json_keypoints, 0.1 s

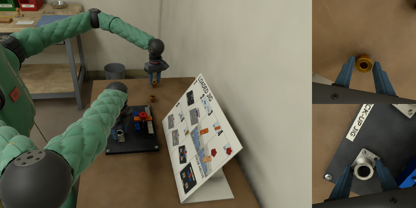R 563 -216 43, 0 0 -100, 77 64 1, 44. L 800 173 37, 0 0 -100, -97 -26 0, 36. Camera 518 -959 764, 20 77 -61, 97 -22 4
{"right": {"points": [562.0, -216.1, 162.6, 537.9, -236.1, 42.4, 587.2, -195.0, 42.8]}, "left": {"points": [800.3, 172.4, 157.2, 773.3, 165.4, 37.3, 826.9, 179.9, 37.2]}}

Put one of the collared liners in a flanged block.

{"right": {"points": [562.0, -215.9, 162.5, 537.9, -236.1, 42.3, 587.2, -195.0, 42.7]}, "left": {"points": [800.6, 172.5, 157.4, 790.6, 170.2, 37.5, 809.9, 175.4, 37.4]}}
